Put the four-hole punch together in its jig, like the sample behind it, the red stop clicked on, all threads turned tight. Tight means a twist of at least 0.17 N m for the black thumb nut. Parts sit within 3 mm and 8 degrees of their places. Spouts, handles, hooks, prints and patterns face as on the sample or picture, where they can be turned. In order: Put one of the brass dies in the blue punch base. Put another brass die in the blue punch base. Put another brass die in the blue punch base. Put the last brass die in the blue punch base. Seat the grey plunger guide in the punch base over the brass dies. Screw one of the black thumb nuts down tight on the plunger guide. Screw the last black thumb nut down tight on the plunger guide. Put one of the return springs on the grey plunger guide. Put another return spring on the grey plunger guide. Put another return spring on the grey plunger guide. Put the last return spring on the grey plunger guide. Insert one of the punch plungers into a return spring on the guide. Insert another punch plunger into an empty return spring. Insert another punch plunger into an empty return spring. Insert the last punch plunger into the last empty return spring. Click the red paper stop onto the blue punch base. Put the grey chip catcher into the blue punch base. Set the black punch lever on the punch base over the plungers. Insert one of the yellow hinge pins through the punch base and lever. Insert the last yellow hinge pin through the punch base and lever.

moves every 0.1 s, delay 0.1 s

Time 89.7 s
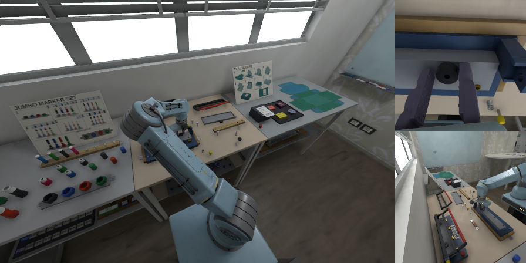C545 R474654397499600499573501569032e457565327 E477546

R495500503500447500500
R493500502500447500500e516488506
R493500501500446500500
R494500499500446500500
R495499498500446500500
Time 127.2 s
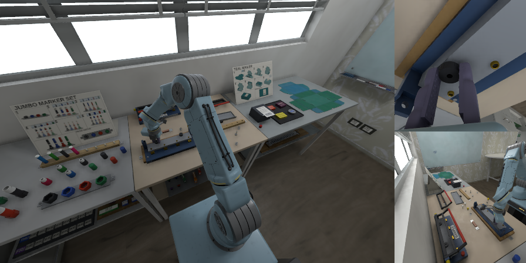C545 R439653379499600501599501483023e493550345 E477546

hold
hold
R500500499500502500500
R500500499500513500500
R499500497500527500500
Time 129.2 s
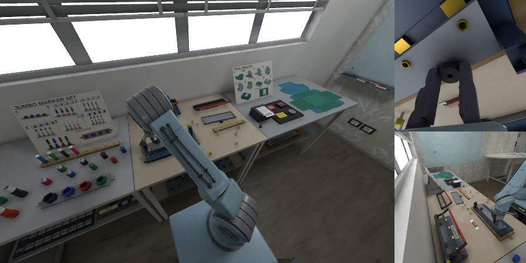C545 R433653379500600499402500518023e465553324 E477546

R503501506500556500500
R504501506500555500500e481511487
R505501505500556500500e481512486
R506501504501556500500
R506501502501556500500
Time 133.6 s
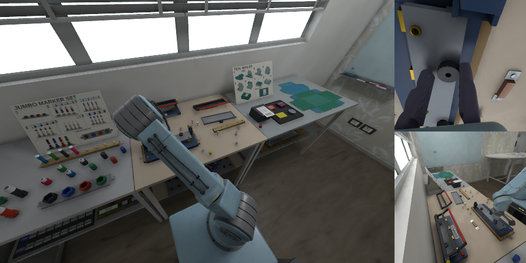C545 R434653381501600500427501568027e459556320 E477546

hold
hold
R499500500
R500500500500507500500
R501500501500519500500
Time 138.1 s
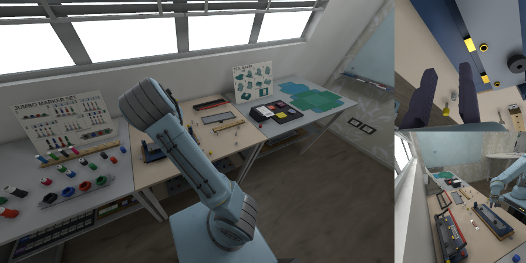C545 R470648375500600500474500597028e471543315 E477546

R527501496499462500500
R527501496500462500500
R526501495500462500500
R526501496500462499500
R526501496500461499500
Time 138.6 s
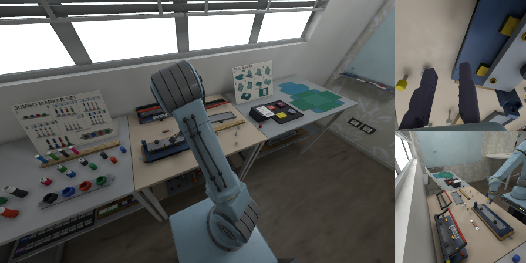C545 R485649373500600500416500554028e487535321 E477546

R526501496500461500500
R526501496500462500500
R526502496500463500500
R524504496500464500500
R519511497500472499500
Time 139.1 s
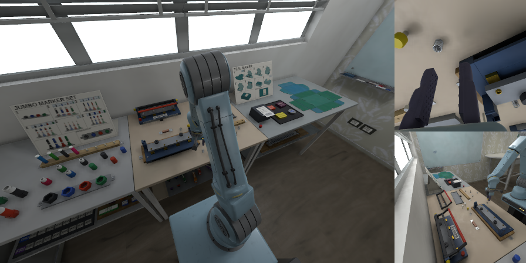C545 R499650371500600500401500484028e502531325 E477546

R513518497500481499500
R506519499500490500500
R503515500
R500508500
hold
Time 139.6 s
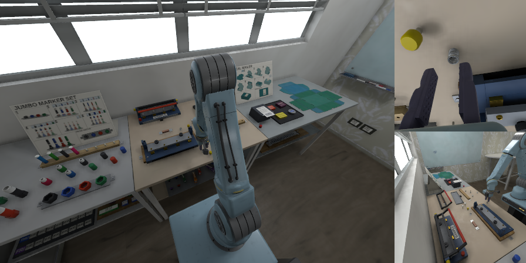C545 R504658370500600500408500460028e507534332 E477546

R500500500
hold
R500501500
R500505499
R501509498
R502510499
R501510500
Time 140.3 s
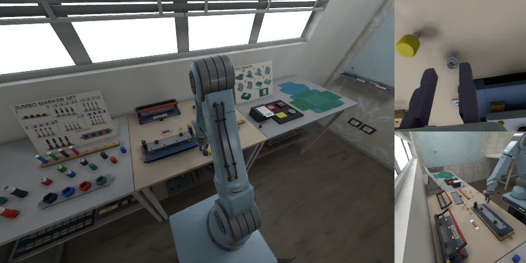C545 R504660369500600500408500460028e507536334 E477546

R501509500
R501507500
R500503500
hold
R500500500500500500483
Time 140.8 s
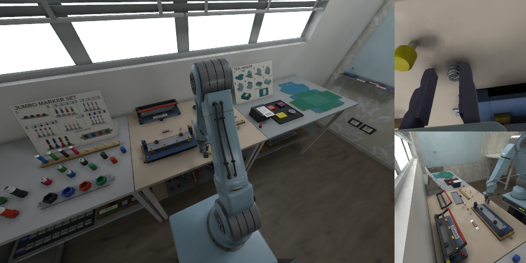C545 R504664369500600500408500461028e507538337 E477546

hold
hold
hold
R500498500500500500496
R500491500
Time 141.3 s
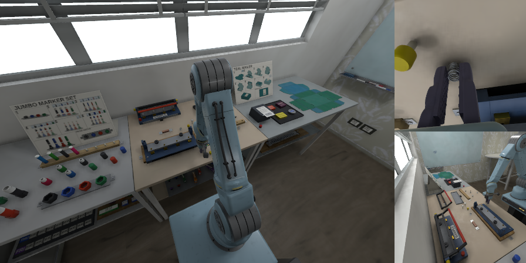C545 R504664369500600500408500461014e507538338 E477546

R499482501500500500496
R495473504
R490468509
R479472518
R470480528
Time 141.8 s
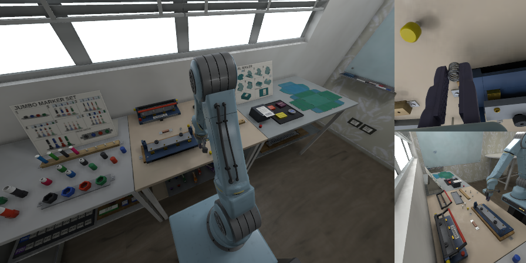C545 R502653371500600500408500461014e507532329 E477546

R465488532e478509505
R466494531e478513509
R470501526501499500500
R479507519
R489510510
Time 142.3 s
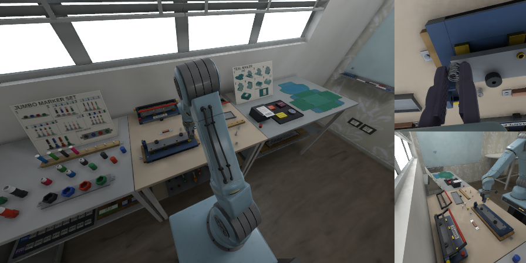C545 R484647388501600500408501460014e496539333 E477546

R497510503
R500506500
hold
hold
hold
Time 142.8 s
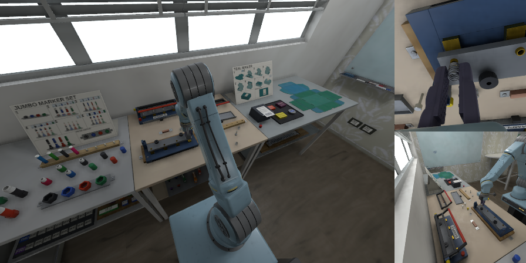C545 R482651389500600501408501460014e495540335 E477546

R501502500
R501504500
R501505500
R500505500
R500504500
hold
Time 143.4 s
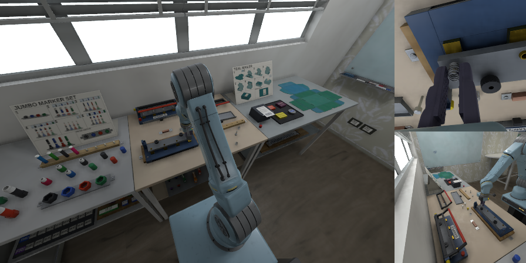C545 R482653389500600501408501460014e494541336 E477546

hold
R500501500500500500510
R500501500500500500508
hold
hold
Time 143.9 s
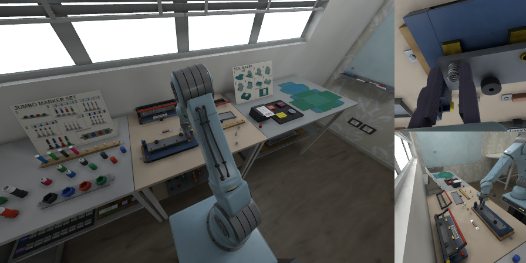C545 R482653389500600501408501460024e494542336 E477546

R500494500
R499484500
R495476505500500500507
R490475516
R483483530
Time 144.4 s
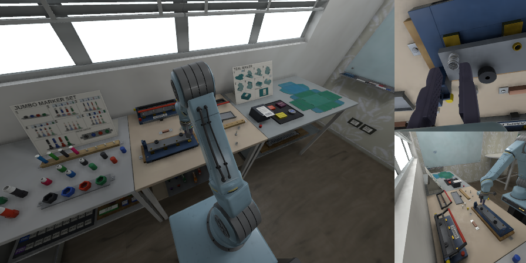C545 R481647390500600501408501460025e495539333 E477546

R475497544
R472509548
R475516544
R482520531
R489527518
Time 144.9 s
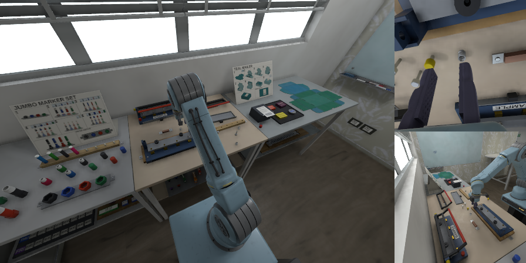C545 R469646411501600500408501460029e489552345 E477546

R495527508
R499521503
R500511501
R500504500
R500501500499500500500
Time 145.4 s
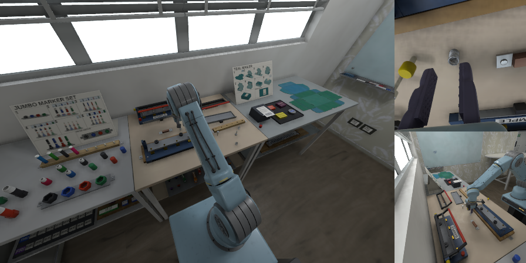C545 R466658417500600501408501460029e486562351 E477546

hold
hold
hold
R500505500
R501510500
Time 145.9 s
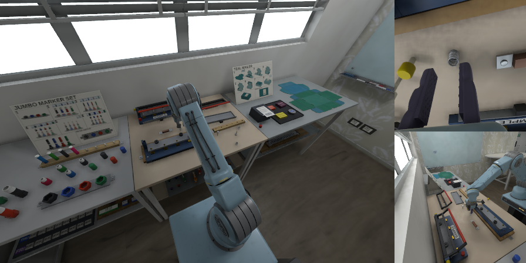C545 R466658417500600500408500460029e486562352 E477546

R501512500
R501510500
R500508500
R500507500501500500482
hold
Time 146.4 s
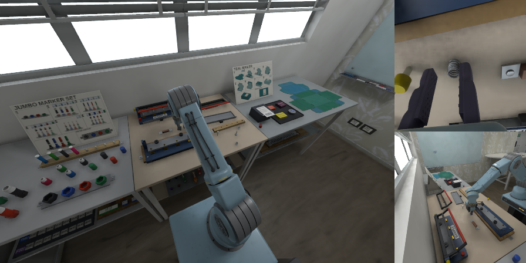C545 R466663417500600500408500460029e486565354 E477546

R500501500
hold
hold
hold
R500498500500500500496
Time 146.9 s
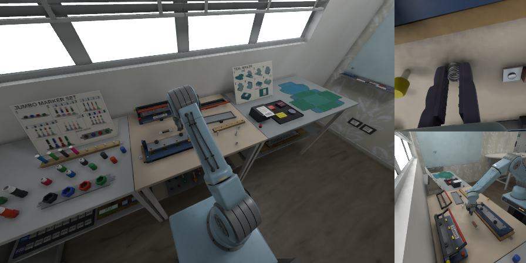C545 R466664417500600500408501460014e485565354 E477546

R500489500
R500478499
R500469493
R499464485
R498470467
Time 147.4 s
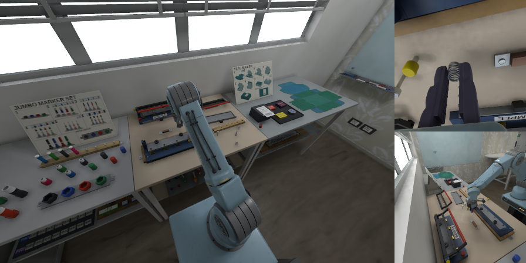C545 R466654415500600501408501460014e486560350 E477546

R497480452
R497487445
R497493445
R497503454
R497510467
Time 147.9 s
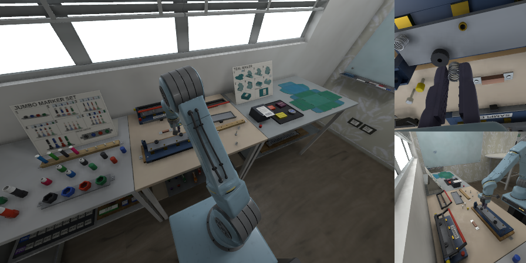C545 R465645388500600501408501460014e488542332 E477546

R498514482
R500513494
R500508499
R500503500
hold
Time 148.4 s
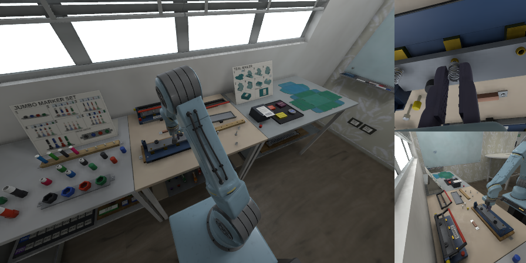C545 R464651381501600500408501460014e486541329 E477546

hold
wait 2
R501502501
R501504501500500501500
R500505500e496502501
R500505500e495503501
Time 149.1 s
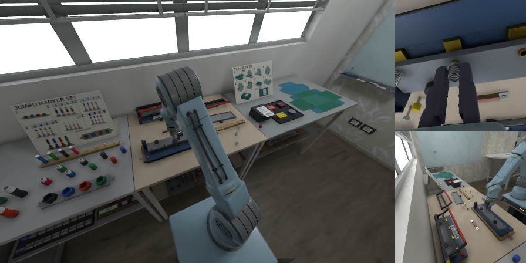C545 R465652382500600500408500460014e486541330 E477546

hold
R500502500
hold
hold
R500500500500500500510
R500500500500500500508
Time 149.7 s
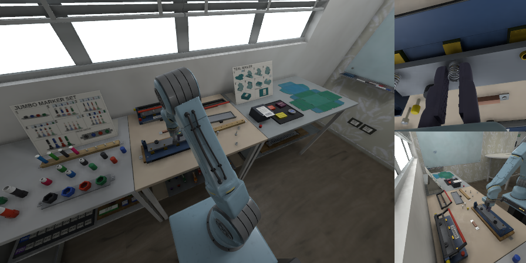C545 R464653382500600501408500460014e485542330 E477546

hold
hold
R500495500
R499486500
R510482500500500500507
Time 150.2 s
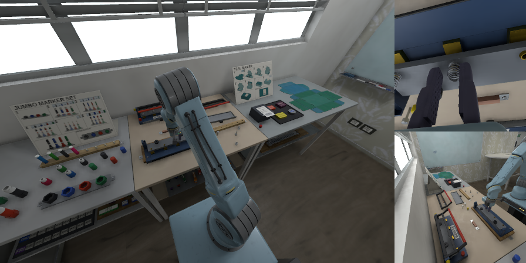C545 R465652382500600500408500460022e485542330 E477546

R530484500
R548491502
R558497502
R561501501
R563502501
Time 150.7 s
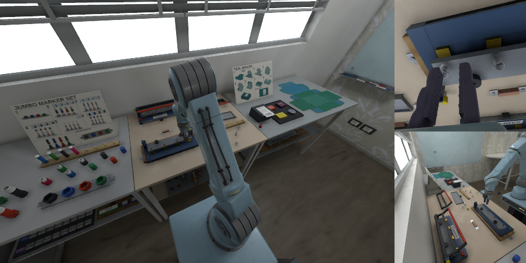C545 R483646382500600500408500460022e497535328 E477546

R562502501
R562502502
R562502501
R563502501
R562502501
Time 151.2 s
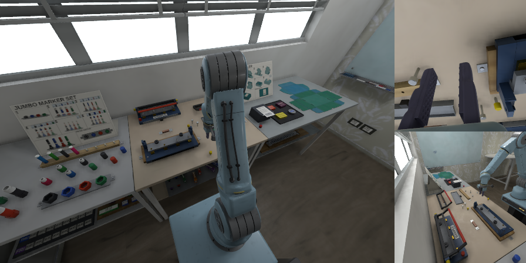C545 R517647383499600501408500460029e515533332 E477546

R561502502500501499500
R559503502
R553504501
R542510501
R527519500
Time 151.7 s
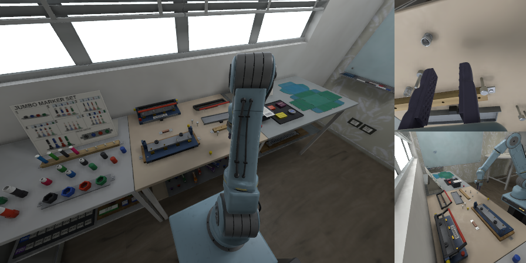C545 R550649384500600500408500461029e533534336 E477546

R514523500
R505518500
R500510500
R499505500
R500501500
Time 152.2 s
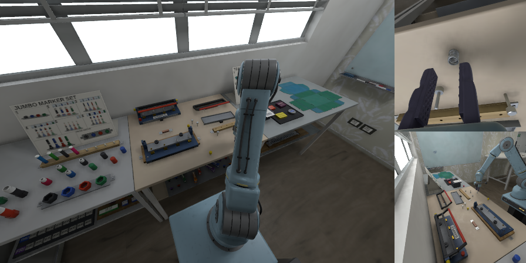C545 R558658384500600501408500461029e539539342 E477546

hold
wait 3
R500500501
hold
hold
hold
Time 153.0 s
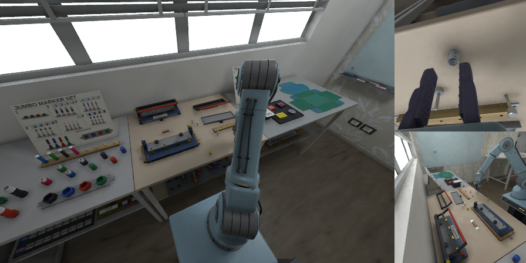C545 R558658385500600501408500461029e539540342 E477546

R500505500
R500509500499500500500
R501511500
R501511500
R501509500
